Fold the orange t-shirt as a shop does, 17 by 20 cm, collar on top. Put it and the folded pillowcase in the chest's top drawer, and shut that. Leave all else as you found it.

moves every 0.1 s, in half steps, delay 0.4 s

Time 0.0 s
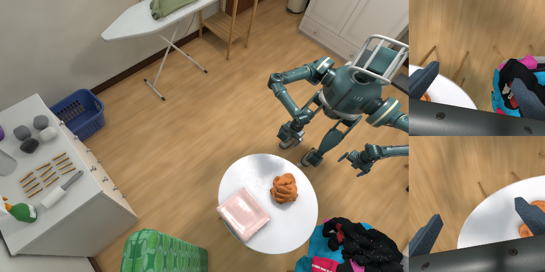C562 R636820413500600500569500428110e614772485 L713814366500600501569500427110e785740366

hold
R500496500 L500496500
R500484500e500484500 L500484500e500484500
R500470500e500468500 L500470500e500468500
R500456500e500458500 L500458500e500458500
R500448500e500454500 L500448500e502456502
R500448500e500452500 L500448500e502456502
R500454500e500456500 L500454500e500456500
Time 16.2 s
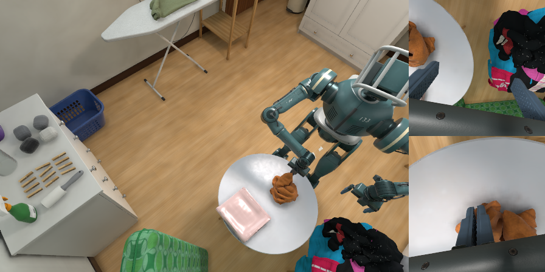C562 R642842365496600496572500431003e596770422 L686784312500600501569500427110e759710312

R481424485482486513500
R481424485480486513500
R483424483480484511500
R483424484482484511500
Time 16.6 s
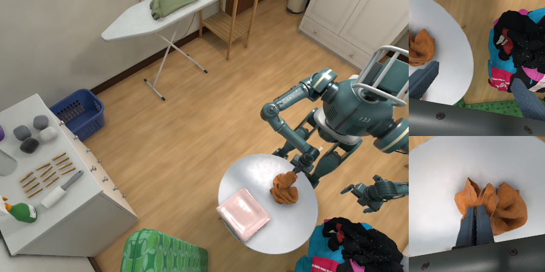C562 R639826361492599490577499436003e593761422 L686784312500600501569500427110e759710312

R481424485482486511500
R481424485480486513500
R483424484480486513500
R483422484482484511500
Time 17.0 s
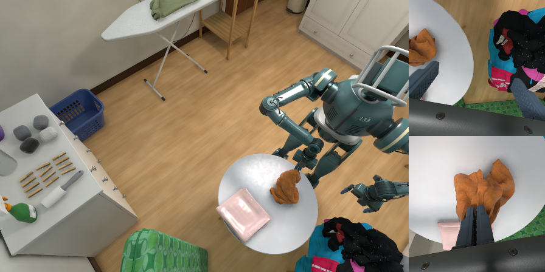C562 R635809358485595474583498445003e590751425 L686784312500600501569500427110e759710312

R483422484482484511500
R483422484480486511500
R488422490480486511500
R491420495479486509500
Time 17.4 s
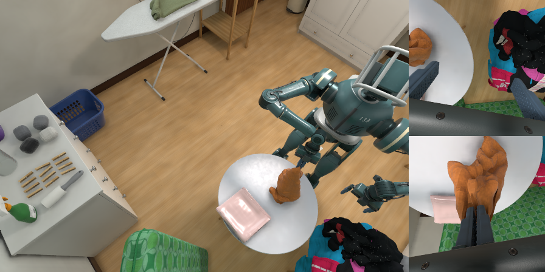C562 R632793355480589459589499454003e588743429 L686784312500600501569500427110e759710312

R496420503479486507500
R497420505479486506500
R499420504477486506500
R499420504477486506500
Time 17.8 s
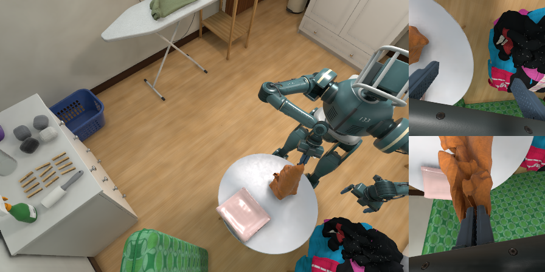C562 R629776353479581445593500464003e586736435 L686784312500600501569500427110e759710312

R499420504479486506500
R499420506479486506500
R499420506477486506500
R499422506479488506500
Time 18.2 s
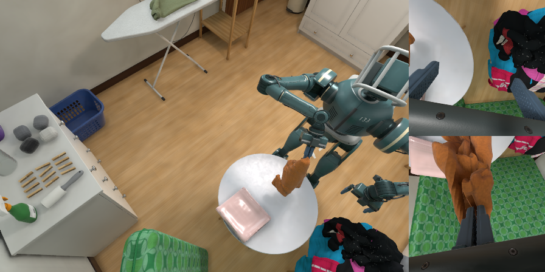C562 R628759353482570430596499474003e585731443 L686784312500600501569500427110e759710312

R499436504483490505500
R500454502486492502500e502490522
R500476500
R500492500498498500500
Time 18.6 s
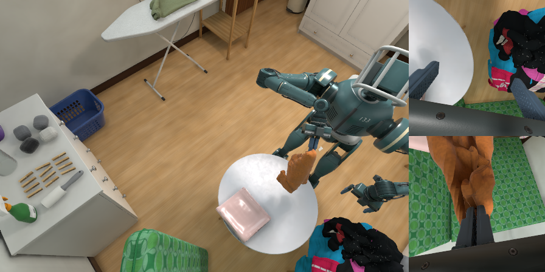C562 R628742355487557419599500483003e584728451 L686784312500600501569500427110e759710312

hold
R500500500
hold
hold
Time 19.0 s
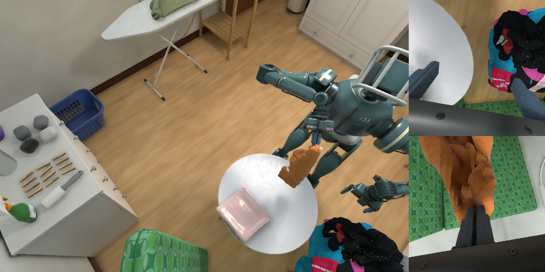C562 R628734355489550414599500488003e584726456 L686784312500600501569500427110e759710312

hold
hold
hold
hold
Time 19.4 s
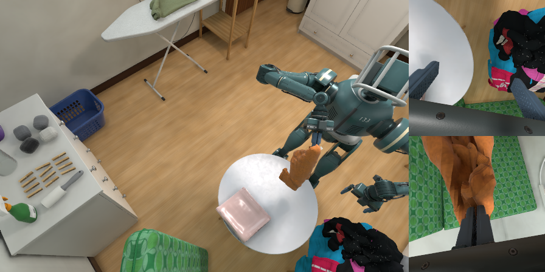C562 R628734355490550414599500488003e584726456 L686784312500600501569500427110e759710312

hold
hold
hold
hold
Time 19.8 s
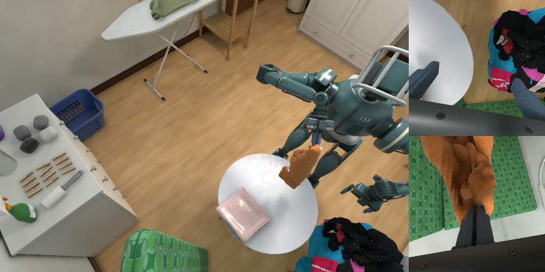C562 R628734355490550414599500488003e584726456 L686784312500600501569500427110e759710312

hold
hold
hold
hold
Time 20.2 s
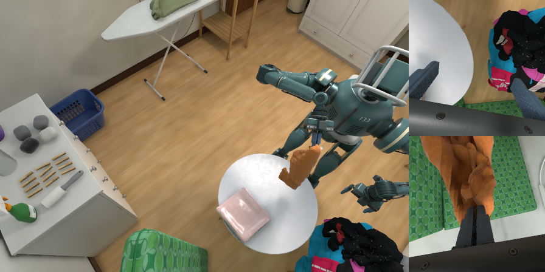C562 R628734355490550414599500488003e584726456 L686784312500600501569500427110e759710312

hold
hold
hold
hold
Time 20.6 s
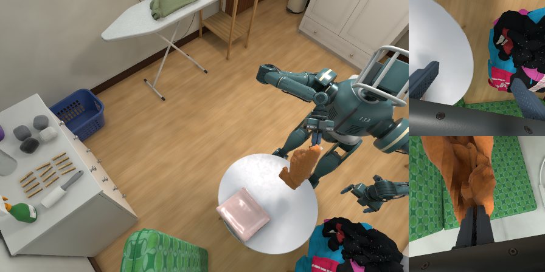C562 R628734355490550414599500488003e584726456 L686784312500600501569500427110e759710312

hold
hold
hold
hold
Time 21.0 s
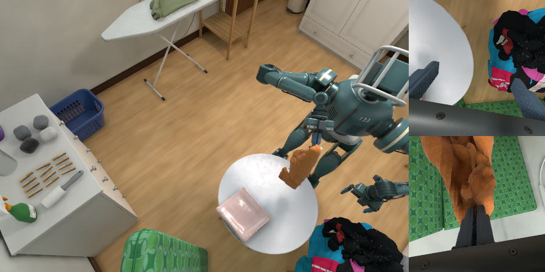C562 R628734355490550414599500488003e584726456 L686784312500600501569500427110e759710312

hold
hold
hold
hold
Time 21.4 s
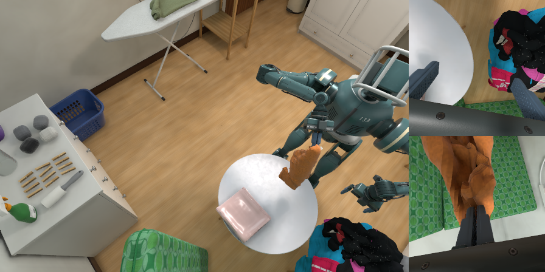C562 R628734355490550414599500488003e584726456 L686784312500600501569500427110e759710312

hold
R496504501506504497500 L500500502498504502500
R494510503512508496500 L498502502497508507500
R492516503519514493500 L499502504493512509500
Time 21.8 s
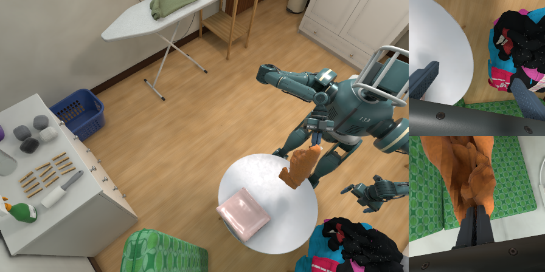C562 R628734355490550414599500488003e584726456 L686784312500600501569500427110e759710312

R488520504525518490500 L499504506492516511496
R487520504529520489500 L499504506492518513500
R487520506529522489500 L499502506492518513500
R489520506529522489500 L497502507492518513500
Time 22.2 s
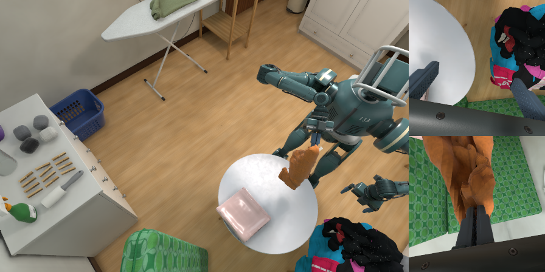C562 R627735355487555418599499484003e584725455 L686784312497600499566501425110e760711312

R487520508527522490500 L497502507492518511496
R487520508527522490500 L497504507492518511500
R489520508526522488500 L497504509492518513500
R489518506528520487500 L499502508492518513500
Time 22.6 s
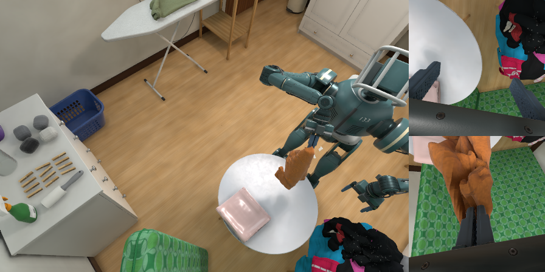C562 R624740356481572433595496468003e586721449 L686785314487599494555502417106e765714313

R489518506529522489500 L499502506492518513497
R489518508527522490500 L497502507494518511500
R491518508523524490500 L497502509494518511500
R493512505513528490500 L497502509496514513500
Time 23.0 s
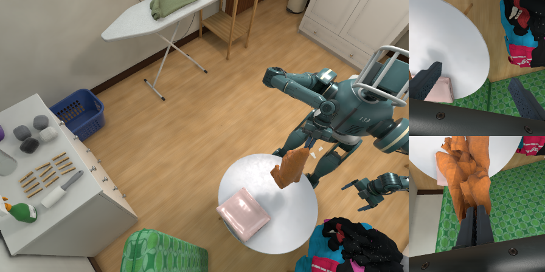C562 R622744358478585452588496453003e589718443 L685786315477597491543501410102e771719313

R497508505505534491500 L497504509498512514495
R499504504501536492500 L497504507500512514500
R500504502499536492500 L497502509500512514500
R498504502499536494500 L495502509500512514500
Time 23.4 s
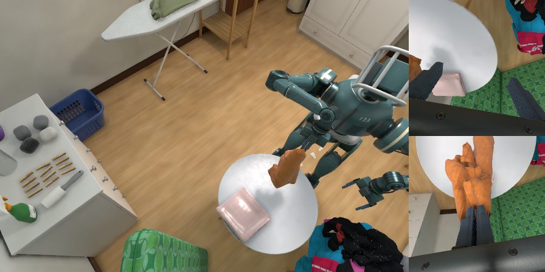C562 R620747359479593470581499441003e591716437 L685786316468594489532500405099e776725314

R498504502499536494500 L495502509500510514496
R498504502499536492500 L497502507500510514500
R498504502499536492500 L499502508500512514500
R501504504499536492500e506490497 L497502509500512512500
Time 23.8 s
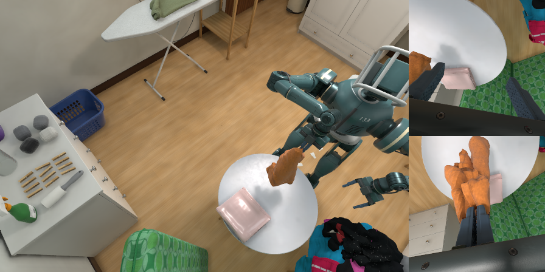C562 R619749360478595478560495420003e593716435 L684787318457590493522503403094e782734315

R501504504499536492500 L497502507500510512496
R498506502499536494500 L497502507500510514500
R498506502499536494500 L497502509500512514500
R500504502499536492500 L497502509500512514500
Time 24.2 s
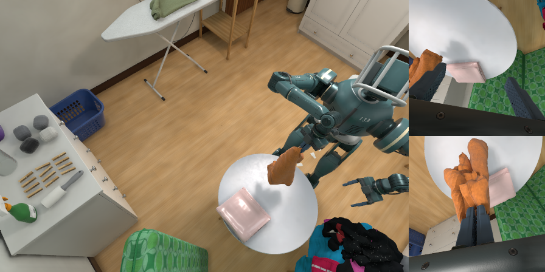C562 R619750361478596483540493409003e593715433 L683787320448585497515505401090e787746318

R501504504499536492500 L497502509500512514496
R501506504499536492500 L499502508500510514500
R500506502499534492500 L499502508500510512500
R500504502499534492500 L497502509500512512500
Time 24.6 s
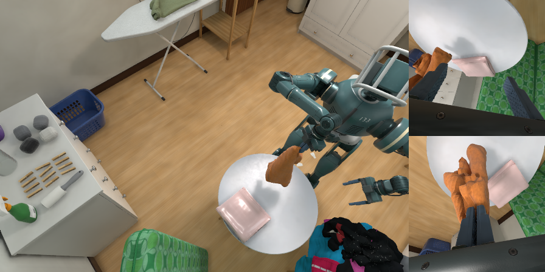C562 R619751361479597489511491401003e594714433 L683787322439579502505506400086e790756321

R500504502499536492500 L497500509500512514496
R500504502499536494500 L497502509500512514500
R500504502501536494500 L497502509500512514500
R500504502499536492500 L499502508500510512500
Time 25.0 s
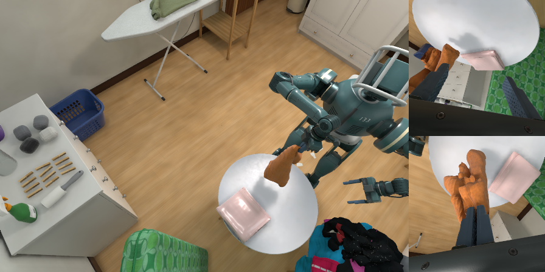C562 R619752362482598493485490402003e595714432 L682788323431572507496506400082e793766326

R501506504499536492500 L499502508500510514495
R499506504499536492500 L497500509500512514500
R500504502499536492500e501494504 L498500511502512514500
R500504500499536492500 L499502508500512512500
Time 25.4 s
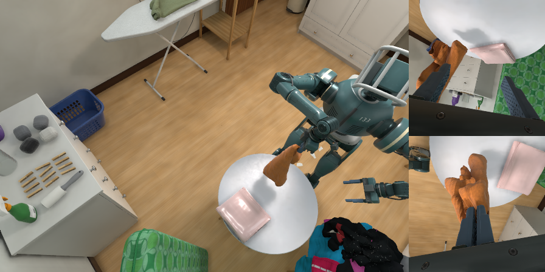C562 R619753362486599497459491409003e595714431 L682788325425565514486506401078e794773331

R500504502499536494500 L499502508500512512496
R500506502501536492500 L500502510500512514500
R500504502499536492500 L498502511500510514500
R502504502499536492500 L500502510500510514500
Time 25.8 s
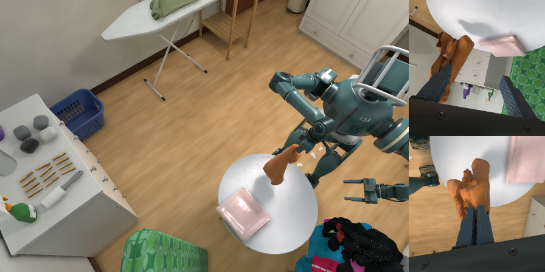C562 R619754363491600499436493424003e595714432 L681788327420557521478505403073e794779336

R502504502499534494500 L499500508500512512497e498514511
R500504500499528494500 L499500506502510510500e499510506
R500502500499522496500 L499500504501506508500
L501500504501504504500
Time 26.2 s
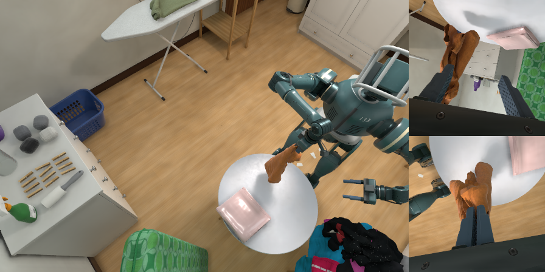C562 R619755363496600500420496441003e594714433 L681789329417549527470502404069e794784340

L500500502
hold
hold
hold
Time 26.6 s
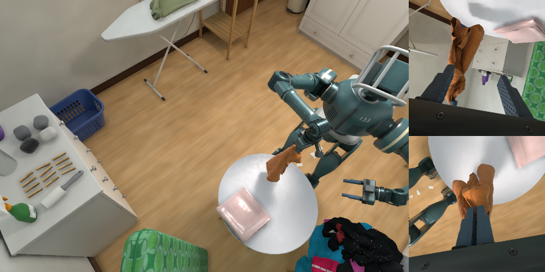C562 R620756364500600500408500460003e594714433 L681789330415542533464500407066e793787342

hold
hold
hold
hold
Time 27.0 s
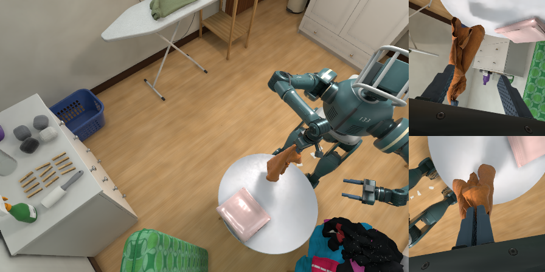C562 R620756364500600500408500460003e594714433 L681789330416542533463500407066e793787342

hold
hold
hold
hold
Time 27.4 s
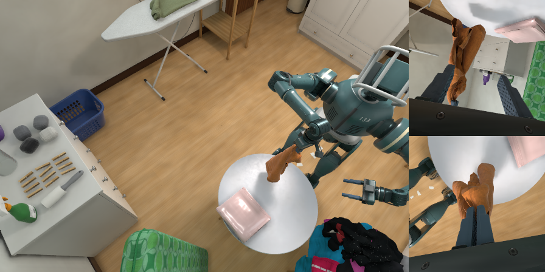C562 R620756364500600500409500460003e594714433 L681789330416542533463500407066e793787342

hold
hold
hold
hold
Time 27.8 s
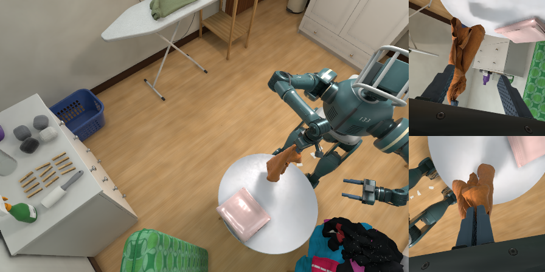C562 R620756364500600500409500460003e594714433 L681789330416542533463500407066e793787342

hold
hold
hold
hold
L487490510501496504497
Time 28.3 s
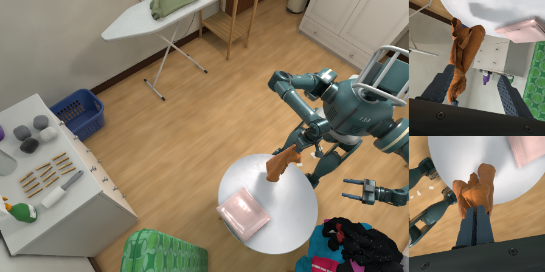C562 R620756364500600500409500460003e594714433 L681789330416542533463500407066e793787342

L474480525501492508500
L460468539502488512495
L449462547502486514493
L457468535502490512500e490492475
L480484515
L496496503
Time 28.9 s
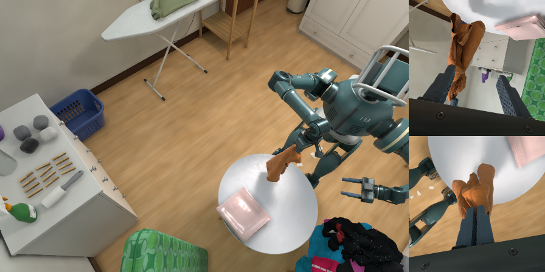C562 R620756364500600500409500460003e594714433 L679787333414540531466500406063e793788342

hold
hold
hold
R495500497 L486496500502498502500
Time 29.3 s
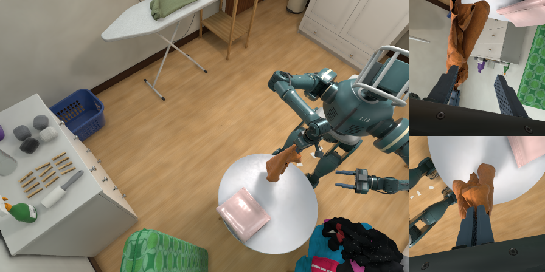C562 R619756364500600500409500460003e594714433 L671781340409533526472499404056e791787338

R490500491 L470490503503496504496
R486500488 L450484504501496506500
R483500484 L438480504501496508500
R483500483500502500500 L434478505504494510500
R483502483 L432478505504492510495
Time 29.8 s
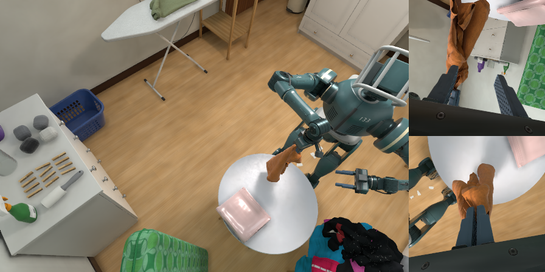C562 R619755363500600500409500460003e594714433 L670780340409533525473499404056e790786337

R481500483 L432478505504492510500
R481500483 L430478505504494510500
R483500484 L433480511503494508500
R488500486 L434482517501492508496
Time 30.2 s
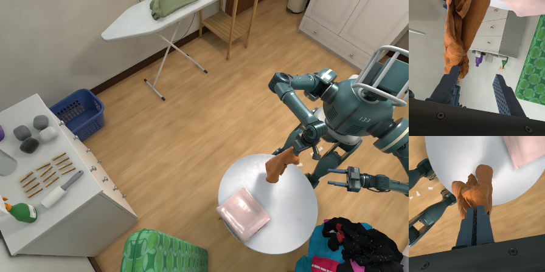C562 R616755360500600500408500460003e594715431 L658777341407528522477499403052e780788327

R488498490 L437482522501490506500
R488498490 L437484524501490506500
R490500491 L437486526501492506500
R490502491 L439486524501492506497
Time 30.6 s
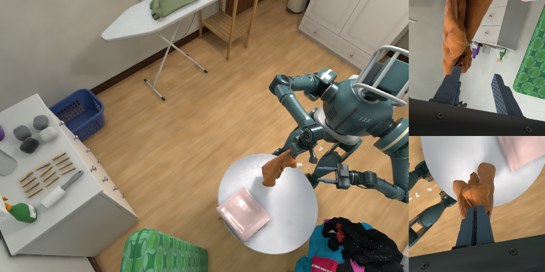C562 R612756357500600500408500460003e595716429 L643772342404521518482501402047e760799326

R493500493 L451488520501492504500
R495500495 L466492514501494504500
R497500496 L483496507
L494498503
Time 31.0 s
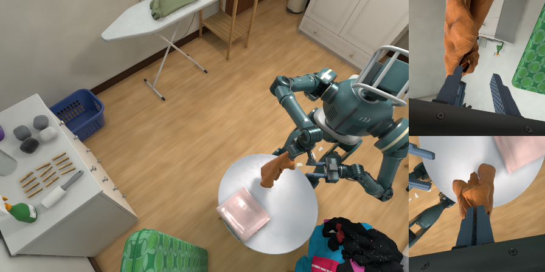C562 R610755354500600500408500460003e596716427 L629769347402516512488500401043e740808331

hold
hold
hold
hold
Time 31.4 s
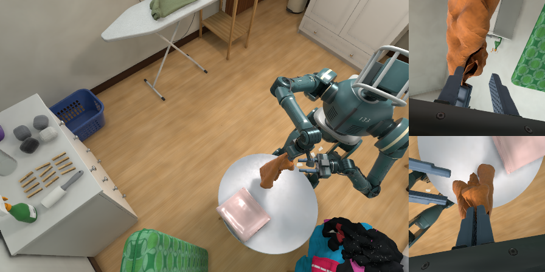C562 R609756353500600500408500460003e596716426 L622767350401514508492501400040e730811335

hold
hold
hold
hold
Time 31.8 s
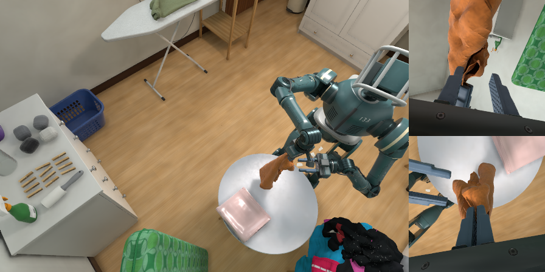C562 R609756353500600500408500460003e596716426 L621767350401514508492501400040e730811335

hold
hold
hold
hold
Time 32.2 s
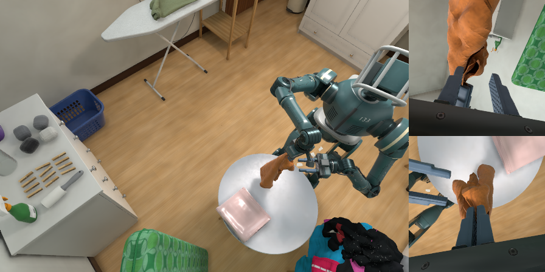C562 R609756353500600500408500460003e596716426 L622767350401514508492501400040e730811335

hold
hold
hold
hold
hold
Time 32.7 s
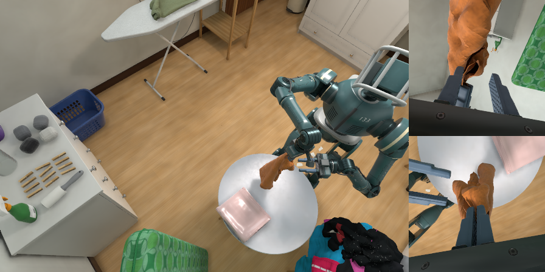C562 R609756353500600500408500460003e596716426 L622767350401514508492501400040e730811335

L495502497
L491504493
L485506492
L480506491
L482506499
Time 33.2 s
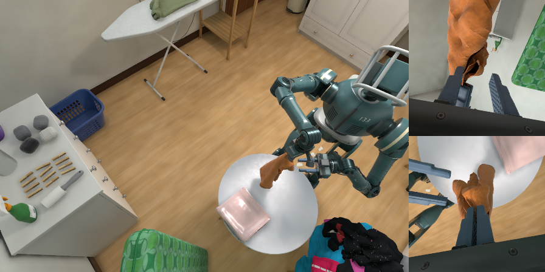C562 R609756353500600500408500460003e596716426 L622767350401514508492501400040e730811335

L485506510
L484506513
L480504511
L477504506
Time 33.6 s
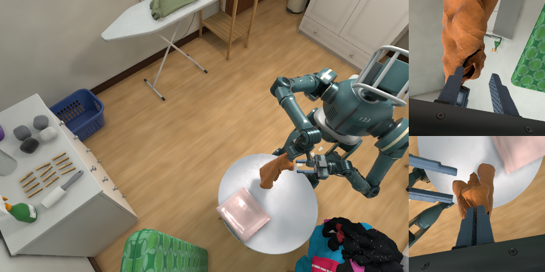C562 R609756353500600500408500460003e596716426 L619768349401514508492501400040e728810335

L476504504
L480502501
L486502500
hold
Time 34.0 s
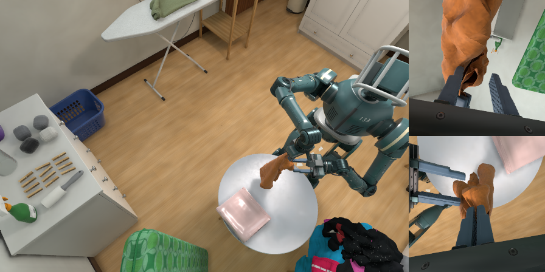C562 R609756353500600500408500460003e596716426 L615769351401514508492501400040e725811337

hold
L500500500
hold
hold
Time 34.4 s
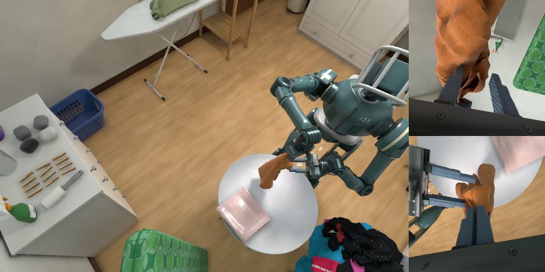C562 R609756353500600500408500460003e596716426 L611770351401514508492501400040e722811338

hold
hold
hold
hold
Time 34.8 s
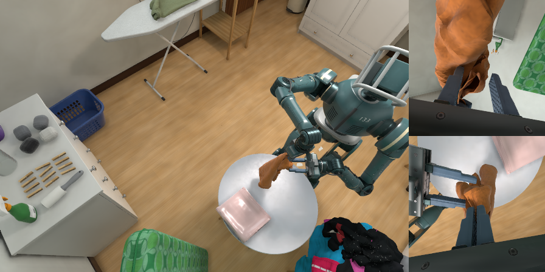C562 R609756353500600500408500460003e596716426 L610770351401514508492501400040e721811338

hold
hold
hold
hold
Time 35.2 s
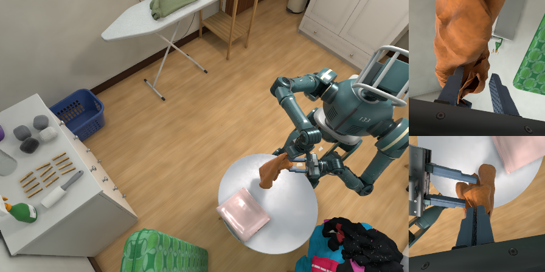C562 R609756353500600500408500460003e596716426 L610770351401514508492501400040e721811338

hold
hold
hold
hold
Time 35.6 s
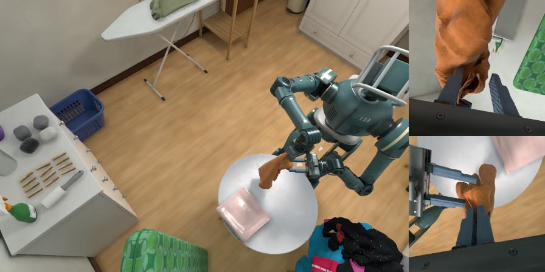C562 R609756353500600500408500460003e596716426 L610770351401514508492501400040e721811338

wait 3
L498500500498500500490
L494500501498500500480
L494500501500500500500
L498500500
hold
hold
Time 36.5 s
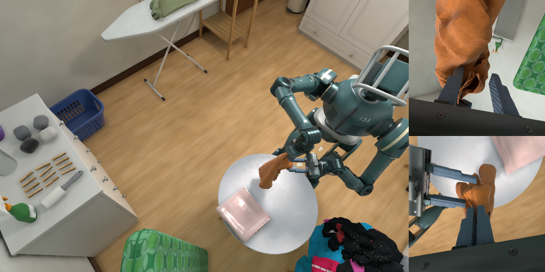C562 R609756353500600500408500460003e596716426 L610770351401514508492500400039e721811338

hold
hold
hold
hold
